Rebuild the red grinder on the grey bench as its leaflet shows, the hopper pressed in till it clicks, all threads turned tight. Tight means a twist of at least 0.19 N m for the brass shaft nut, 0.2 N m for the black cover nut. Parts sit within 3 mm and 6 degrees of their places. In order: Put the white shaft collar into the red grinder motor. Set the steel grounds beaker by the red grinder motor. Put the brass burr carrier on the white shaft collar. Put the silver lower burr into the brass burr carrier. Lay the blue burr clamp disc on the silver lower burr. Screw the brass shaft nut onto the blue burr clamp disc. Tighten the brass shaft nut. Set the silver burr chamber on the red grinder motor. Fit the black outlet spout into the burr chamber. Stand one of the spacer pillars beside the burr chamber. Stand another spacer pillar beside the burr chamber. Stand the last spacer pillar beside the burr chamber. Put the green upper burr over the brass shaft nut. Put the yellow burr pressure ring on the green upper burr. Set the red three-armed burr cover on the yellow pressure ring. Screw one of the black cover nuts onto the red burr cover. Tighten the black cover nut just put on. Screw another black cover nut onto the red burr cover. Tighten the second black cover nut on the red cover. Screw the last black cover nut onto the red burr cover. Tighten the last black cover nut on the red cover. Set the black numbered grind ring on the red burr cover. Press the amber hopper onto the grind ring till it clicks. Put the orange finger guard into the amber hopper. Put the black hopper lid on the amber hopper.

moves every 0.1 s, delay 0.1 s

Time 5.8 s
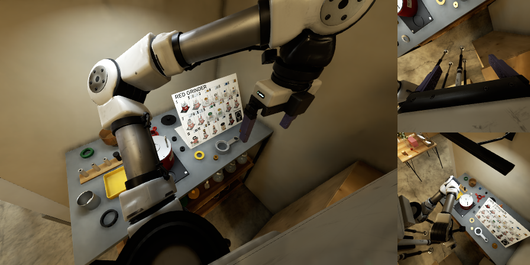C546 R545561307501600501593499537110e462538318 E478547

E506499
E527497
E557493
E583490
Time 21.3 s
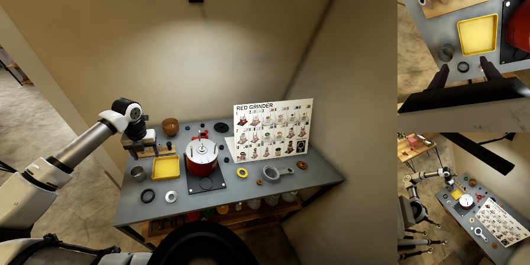C543 R446621337500600500598500518073e416575252 E504544

R467526491
R477525494
R487521496
R494514498
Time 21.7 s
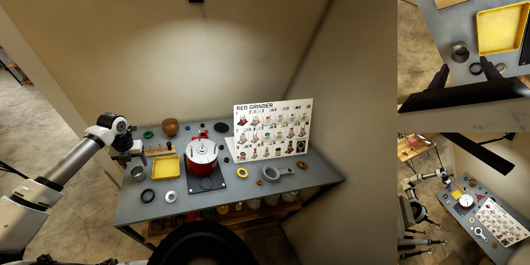C543 R436631334500600500598500518073e416580246 E504544

R498508500
hold
R500501500
hold
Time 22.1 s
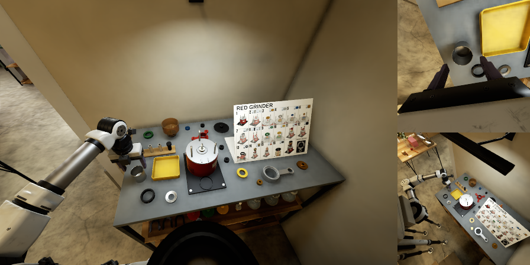C543 R435633333500600500598500518073e416581245 E504544

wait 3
R499505501
R498511503
R498519503
R499523503
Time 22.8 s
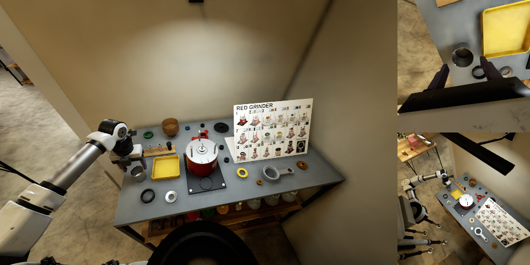C543 R435638334500600500598500518073e416583246 E504544

R499521501
R500515500
R500508500
hold
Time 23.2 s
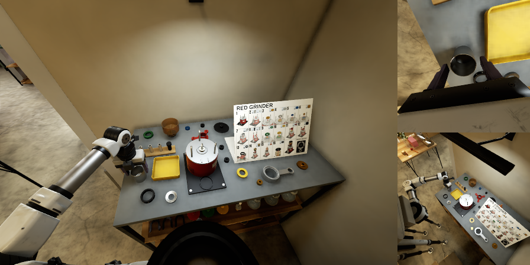C543 R435644335500600500598500519073e416586246 E504544

hold
hold
R500500500500500500471
hold
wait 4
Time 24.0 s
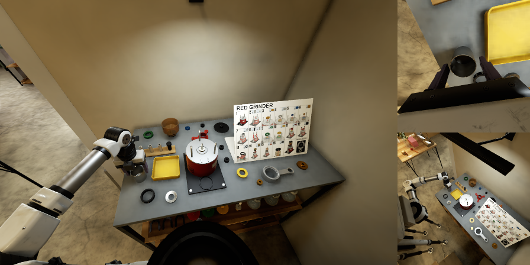C543 R435645335500600500598500519057e416586246 E504544

hold
hold
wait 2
R500493500
R500486500
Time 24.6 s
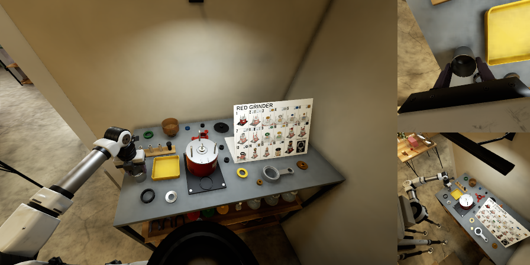C543 R435644335500600500598500519055e416586246 E504544

R504477500
R511471499
R522472497e500491505
R533476496e500491507
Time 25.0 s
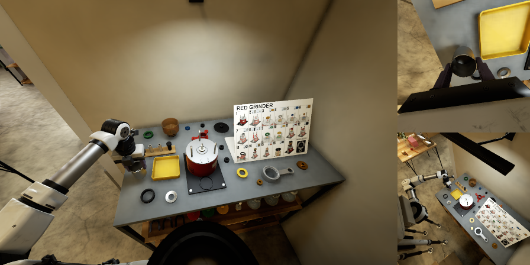C543 R439633334500600500598500519055e416581247 E504544

R545476496e500489513
R553473495
R558472494
R559471494
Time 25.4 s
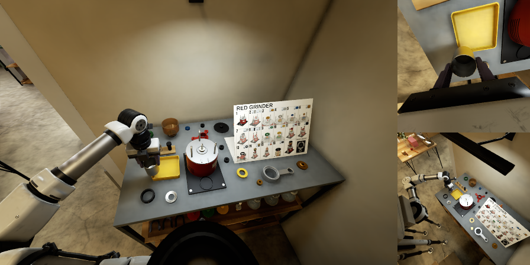C543 R461622332499600501598501518055e416575254 E504544

R559471494
R559471494
R559470494
R559470494
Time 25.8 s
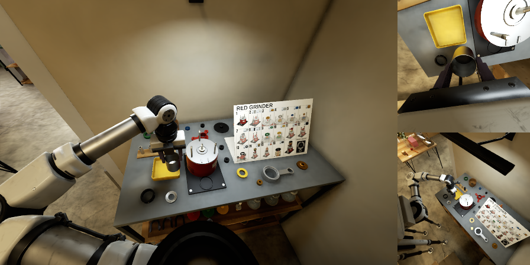C543 R485610329499600501598501518055e420566269 E504544

R560471495
R558475495
R547493496
R533514497
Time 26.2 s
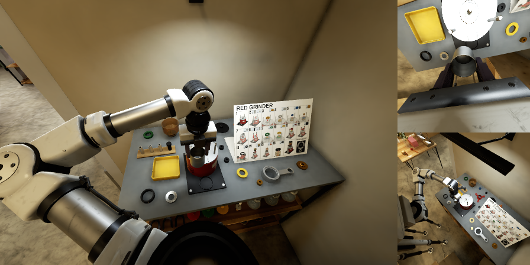C543 R508601327499600501598501518055e429556287 E504544

R518528498
R508533499
R504534500
R502534500
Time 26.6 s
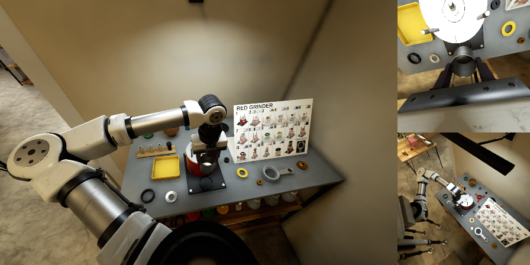C543 R514615327500600500598500518055e431561292 E504544

R501533499
R501533499
R501533500
R500532500
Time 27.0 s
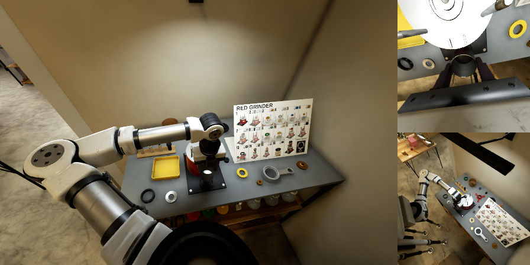C543 R514627327500600500598500518055e430566293 E504544

R500527500
R500520499
R500512500
R500506500
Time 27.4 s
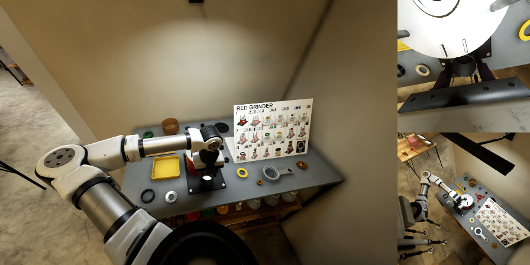C543 R514638327500600500598500518055e430572294 E504544

R500502500
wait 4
R500501500
R499503501
R499504502
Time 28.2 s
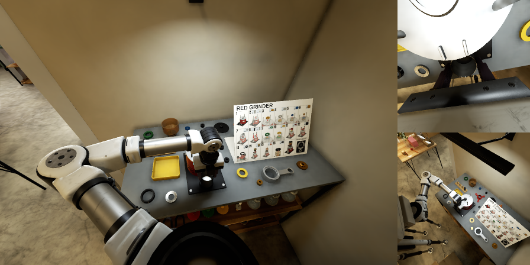C543 R514639327500600500598500518055e430573294 E504544

R499505502499500500500
R500505501
R500505500
R500505500
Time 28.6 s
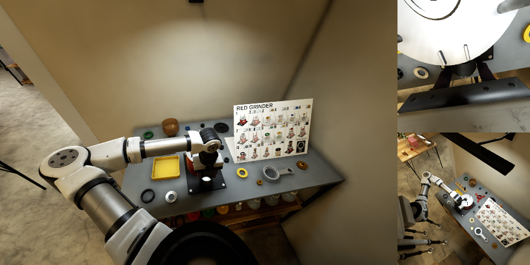C543 R514641327500600500598500518055e430574294 E504544

R500505500
R500504500
hold
hold
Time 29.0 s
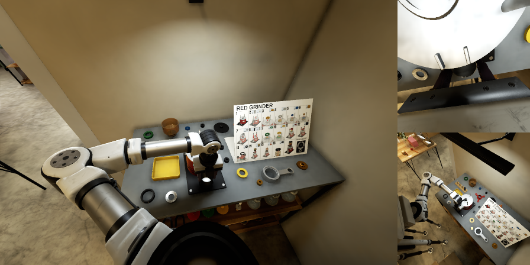C543 R514643328500600500598500518055e430574295 E504544

R500500500
hold
hold
hold
R500500500500500500513
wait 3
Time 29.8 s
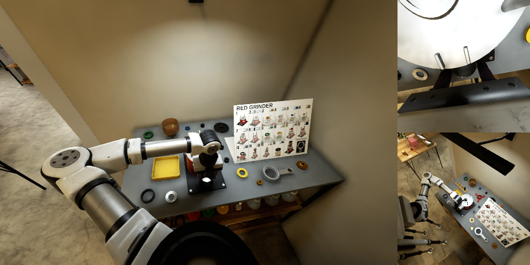C543 R514643327500600500598500518068e430574295 E504544

hold
hold
R500498500
R500492500
R505486501
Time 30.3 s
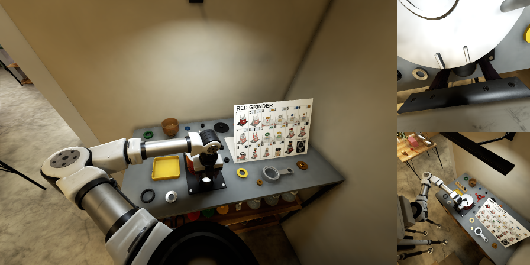C543 R514642327500600500598500518068e430574294 E504544

R518479503
R532479506
R546486508
R555495510
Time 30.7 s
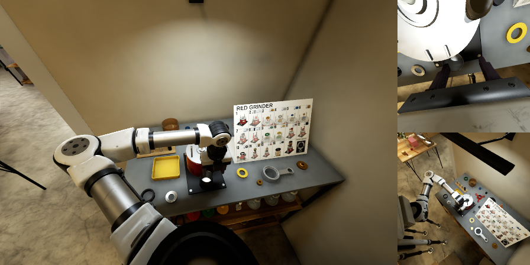C543 R526634330500600500598500518068e439570306 E504544

R558500510
R558503510
R559505511
R562506511501500500500
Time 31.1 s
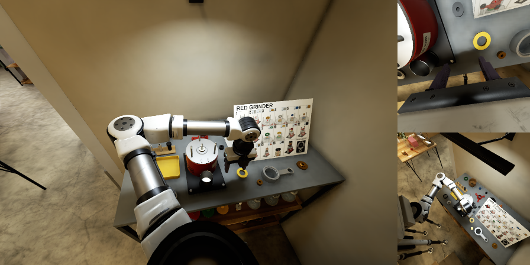C543 R551635334500600499598500518068e462570324 E504544

R565506511
R566506511
R566506512
R566506513
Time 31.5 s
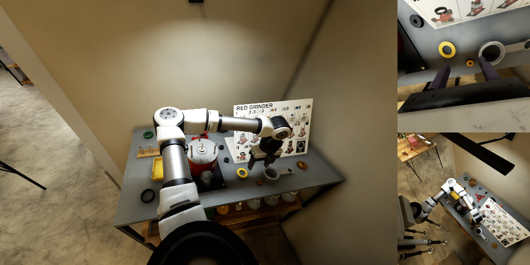C543 R575637338500600499598501518068e482571333 E504544

R566506513
R565506512
R562506511
R559506511502500499500
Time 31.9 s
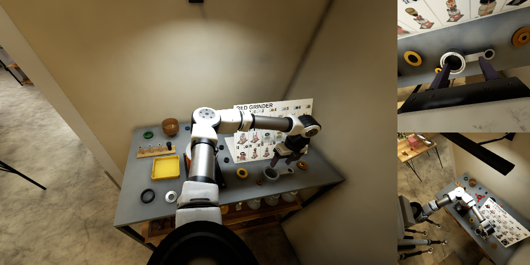C543 R603639343500600499598501518068e510574336 E504544

R557506512
R555506512
R552507511
R544508509
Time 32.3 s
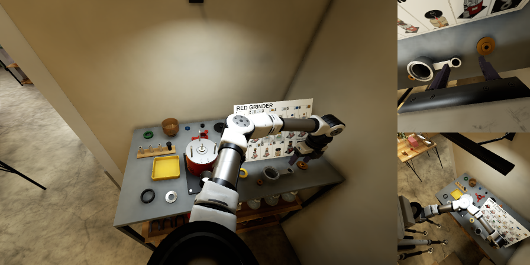C543 R627642347500600499598500519068e536576331 E504544

R531508507
R519506506
R509505504
R503503502
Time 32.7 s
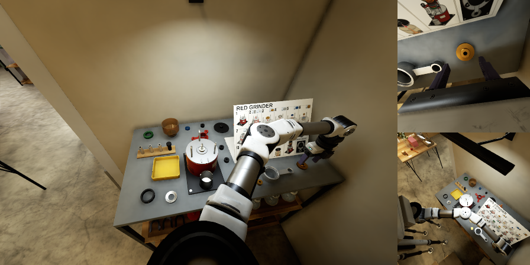C543 R640645349500600499598500519068e553580323 E504544

R500502502
hold
hold
R500500500
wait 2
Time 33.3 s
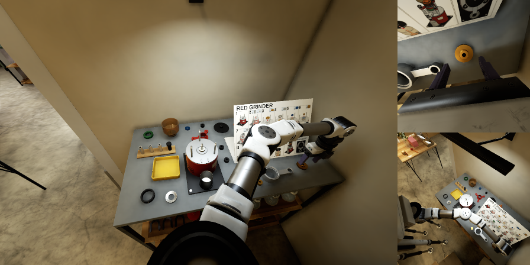C543 R640646349500600500598500519068e553580323 E504544

R500502502
R501506503
R501512505
R501516506
R500518505
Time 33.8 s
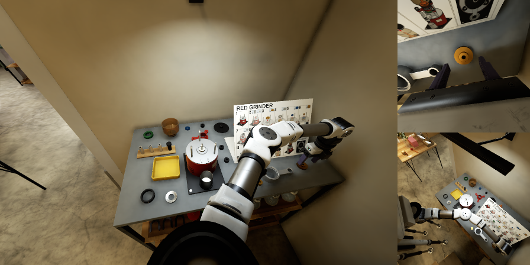C543 R640648350500600500598500518068e554581322 E504544

R500518502
R500514501
R500509500
R500505500
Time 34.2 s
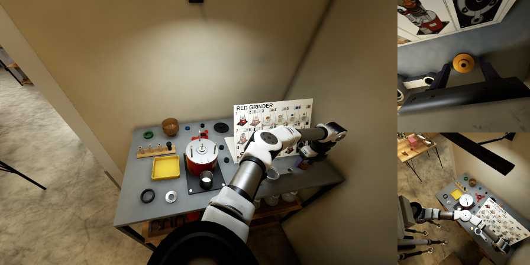C543 R640656352500600500598500519068e556585321 E504544

hold
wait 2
R500500500500500500470
hold
hold
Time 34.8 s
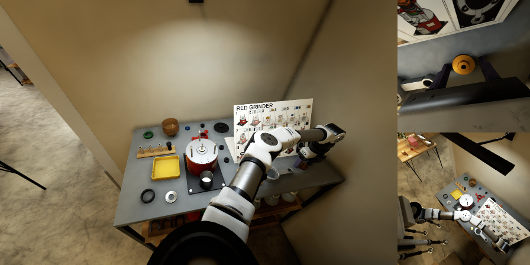C543 R640657352500600500598500519068e556586321 E504544

hold
hold
hold
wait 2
R500494500
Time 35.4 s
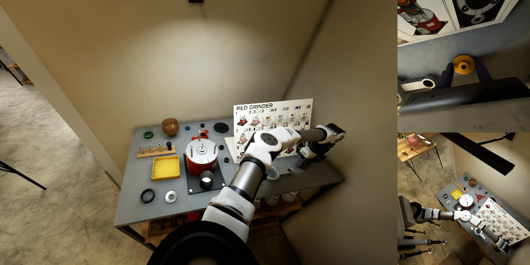C543 R640657352500600500598500519048e556586321 E504544

R497487500
R487477501
R474470501
R459467501
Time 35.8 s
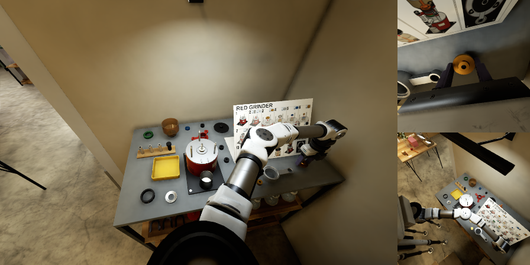C543 R635648352500600500598500519048e548581326 E504544

R448468500
R442470500
R441471500e440487515
R440473500e441488510
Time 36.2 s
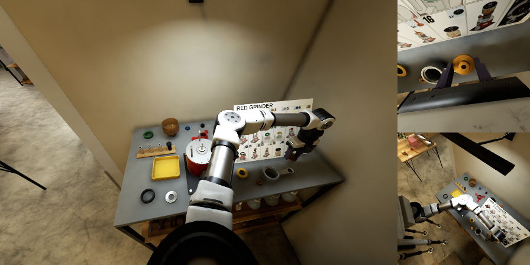C543 R615637352501600501598499518048e529574333 E504544

R439474501
R439474501
R439474500
R440474501
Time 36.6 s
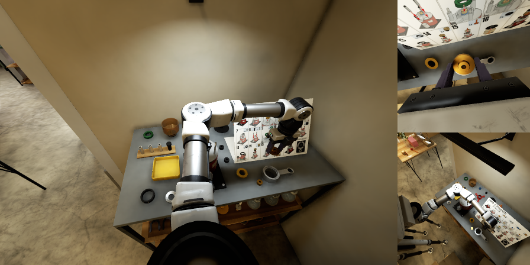C543 R586624353501600501598499518048e497567335 E504544

R440474501
R439474501
R439474500499500500500
R440474501
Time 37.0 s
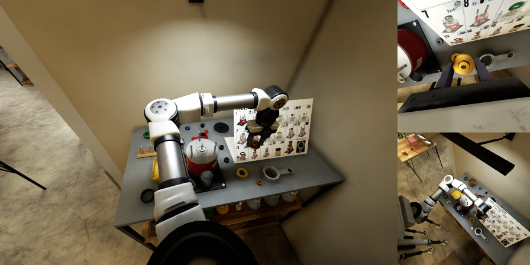C543 R561614353501600501598499518048e474562328 E504544

R440474501
R441475501
R442477501
R443482501
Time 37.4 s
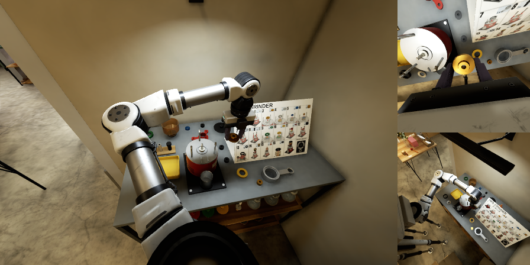C543 R539605353501600501598499518048e458559320 E504544

R445487501499500500500
R452494501e471492470
R461502501e477491473
R470512500e482500480
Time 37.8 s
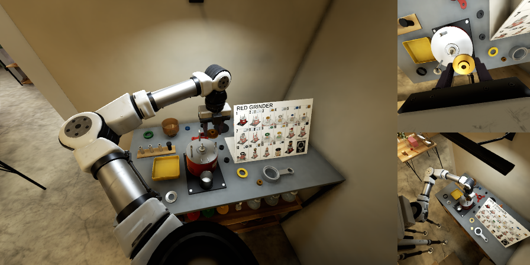C543 R517601354501600500598499518048e443558307 E504544

R477520500
R487522501
R494518500
R498511500
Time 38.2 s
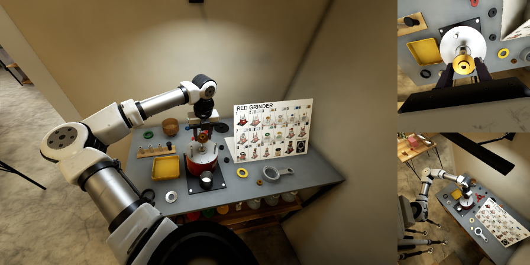C543 R509610354501600500598499518048e437561300 E504544

R500506500
hold
hold
R500500500
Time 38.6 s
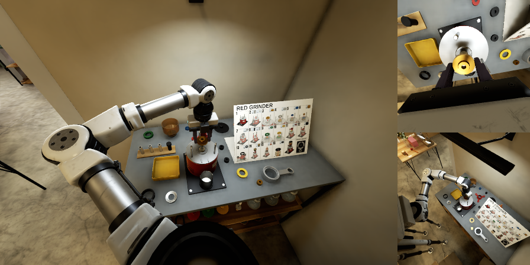C543 R509611354501600500598499518048e436562301 E504544

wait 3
R500500500
R500502499
R500504499
R500505500
R500505500
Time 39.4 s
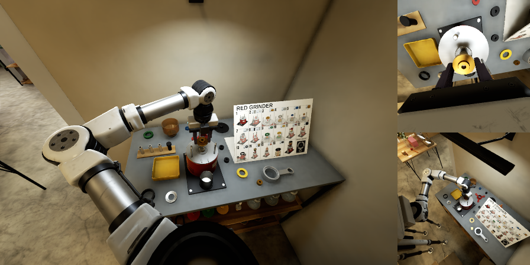C543 R509613354501600500598499518048e436562300 E504544

R500505500
R500505499
R500505499
R500505500
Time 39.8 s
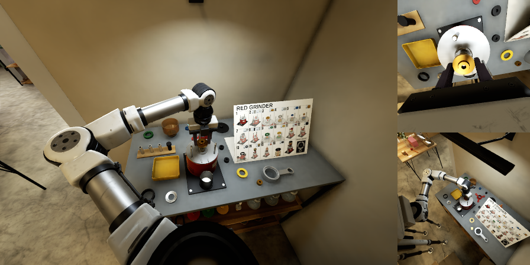C543 R509615353500600500598499518048e436564300 E504544

R500505500
R500505500
R500505500
R500505500
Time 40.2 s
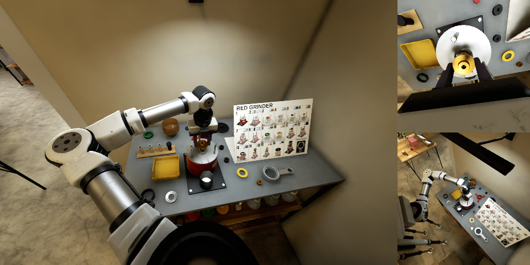C543 R509618354501600500598499518048e436565301 E504544

R500505500
R500505500
R500505500
R500505500
